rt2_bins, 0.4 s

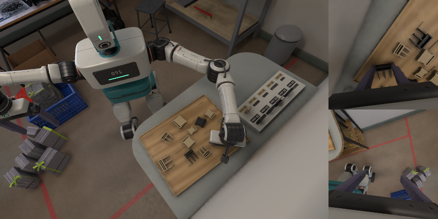R 330 -350 232, 0 0 -100, 0 -100 0, 128. L 538 389 25, -16 7 -98, -41 -91 0, 57. Base. Camera 746 157 833, -50 2 -87, 23 97 -11

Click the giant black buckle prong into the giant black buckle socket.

0 128 128 128 128 128 128 0 128 128 133 128 128 128 160 128 128 128
